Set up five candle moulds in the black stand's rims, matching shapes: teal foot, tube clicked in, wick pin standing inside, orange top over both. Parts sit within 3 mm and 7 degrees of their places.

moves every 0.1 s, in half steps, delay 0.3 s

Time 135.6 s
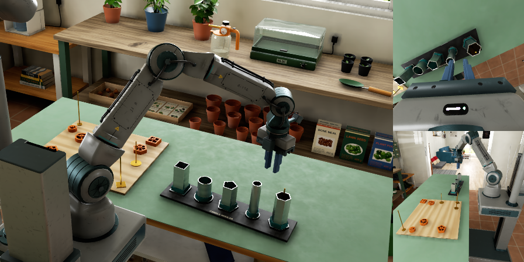C530 R567712575503600503572500430022e483625566

R409496571503484499500
R409498571503484499500
R408498573503486497500
R408498573503486497500
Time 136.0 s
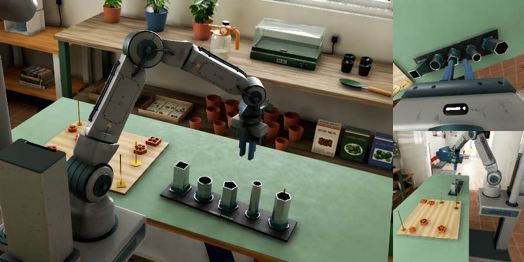C530 R548711589504600505579500438022e468617565

R409496571504484500500e448484490
R409496571504484500500
R409498571504486500500
R408498573503486499500
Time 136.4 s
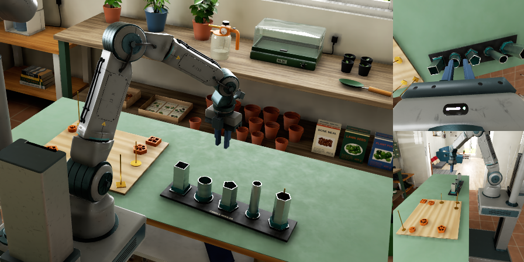C530 R529711604505600508585500447022e457613562

R409496571503486497500
R408498573505484498500
R409498571504484500500
R409498571504486500500
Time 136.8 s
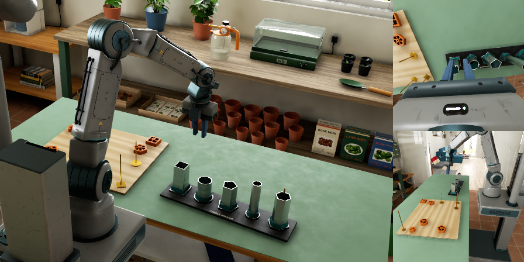C530 R511710618506599511590499456022e449611560

R408496573504486500500
R408496573504486500500
R408498573504484500500
R408498573504484500500
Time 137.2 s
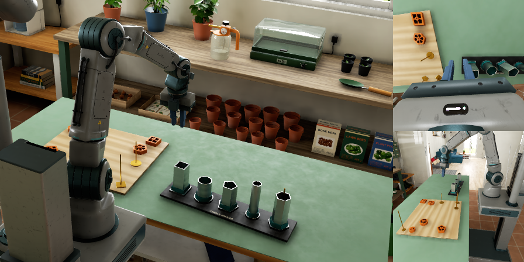C530 R492710633506599515594500465022e444611561

R409498571504486500500
R409496571504486500500e468510530
R408498573504486500500
R406498572504484500500
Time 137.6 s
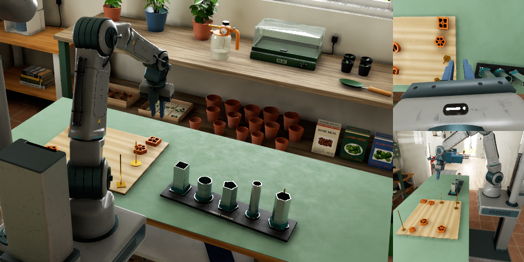C530 R473709648504598518597500476022e439612565

R409498571504484500500
R409496571504486500500
R408496573506486500500
R406498572506484500500
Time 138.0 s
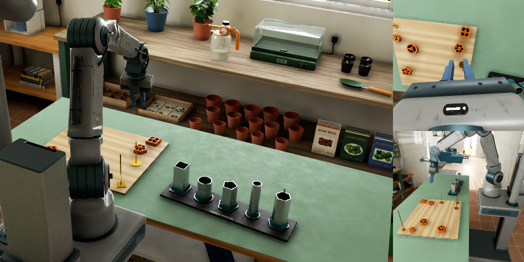C530 R454709662503598521599500486022e433615572

R409498571504484500500
R409498571504486500500
R406498572506486500500
R406496572506486500500
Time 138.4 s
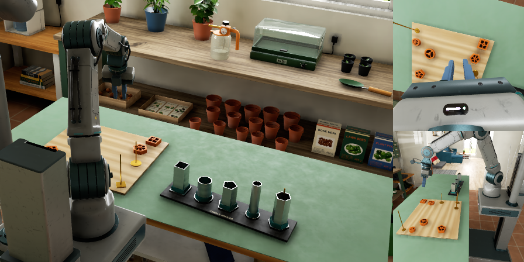C530 R435708677501597524600500497022e427621581

R408496573506484500500
R408498573504484500500e462556551
R408500573504486502500e463566554
R407502570506486502500
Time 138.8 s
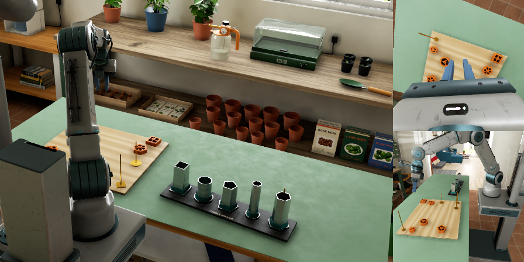C530 R415707692498596527600500507022e420629590

R415508565506486502500
R435522549504490502500
R456538534502494501500
R477542519502496501500
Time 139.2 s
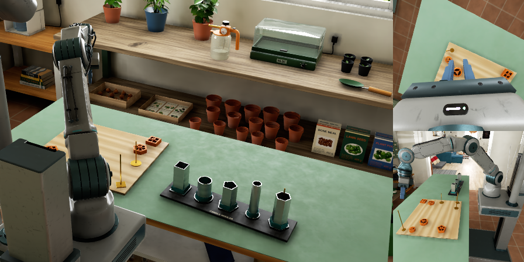C530 R397708706495595529599500517022e414644602

R493538508
R499522502
hold
hold
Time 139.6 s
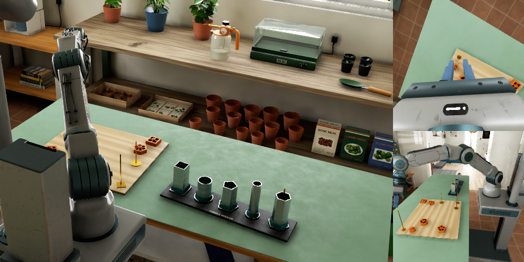C530 R391716710494595530598500520022e411652607

R501514498502500501500
R500530496
R500540496
R499538497
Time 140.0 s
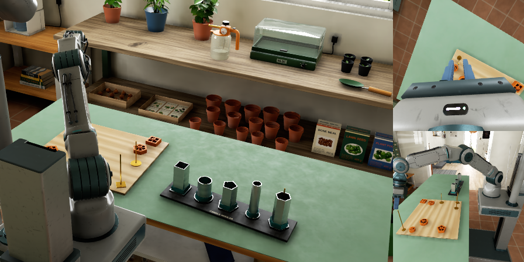C530 R391718710493595531598500520022e411652607

R500534500
R500524500
R502514501
R503506499500500500478
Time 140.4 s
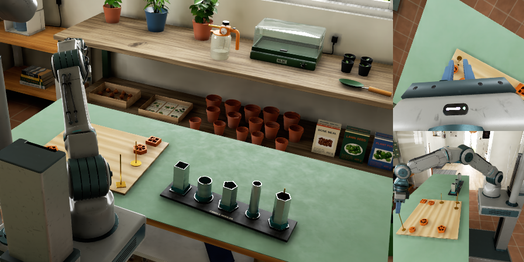C530 R390725710493595531598500520022e411653607

hold
R500498500
hold
R500498500
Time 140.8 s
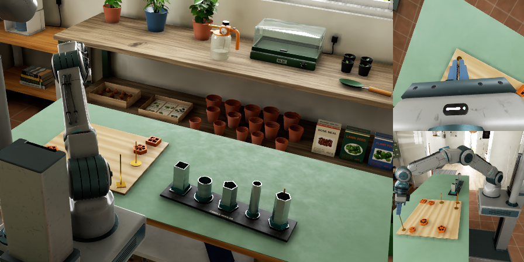C530 R391727710493595531598500520002e411653607

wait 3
R501480498
R503462497
R516442487
R532436474
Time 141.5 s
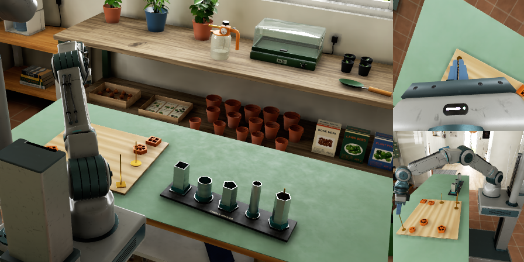C530 R391726710493595531598500520002e411653607

R554440457500502500500
R572452441
R584468432500502500500
R589476428500502500500e534428438
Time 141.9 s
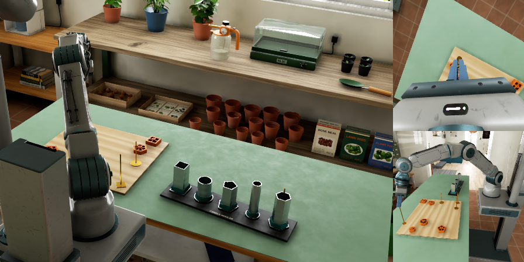C530 R396714705493595531598500520002e414643601

R591482429498504499500
R589484428498504499500
R589484428498504499500
R590482427
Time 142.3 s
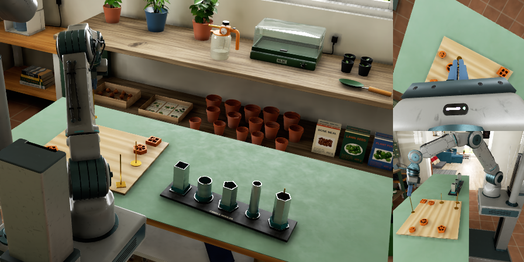C530 R414709691494595532598501518002e422628589

R589482428498504499500
R589484428
R589484428
R589482428500502500500
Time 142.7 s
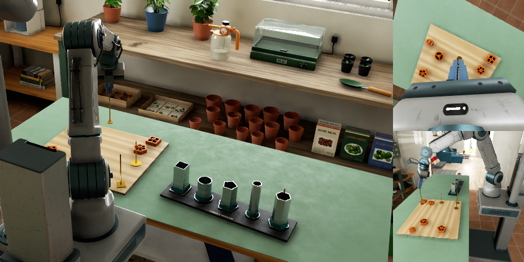C530 R433706677495595532599500516002e430618576

R589482428500504500500
R587484429
R587484429498504499500
R589484428
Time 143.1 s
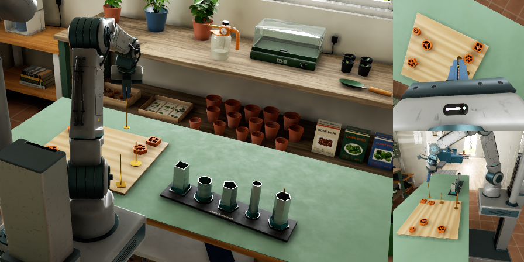C530 R451702662495595532599500514002e437612564

R589484428500504500500
R589484428500504500500
R589484428
R589482428498504499500
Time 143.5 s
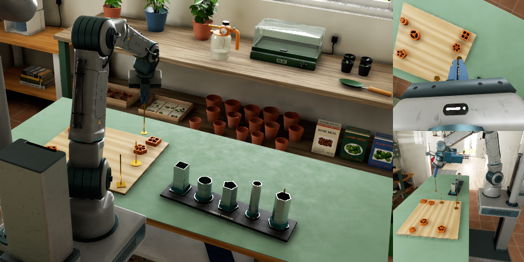C530 R469699648496595532599500511002e442608554

R589484428
R589484430500504500500
R589484430
R591484429500504500500
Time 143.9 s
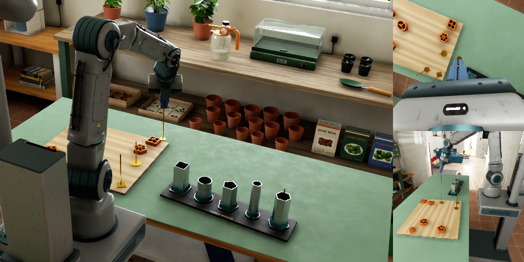C530 R488696633497595531600500509002e445607546

R589482428
R589484430
R589484430499504497500
R591484431
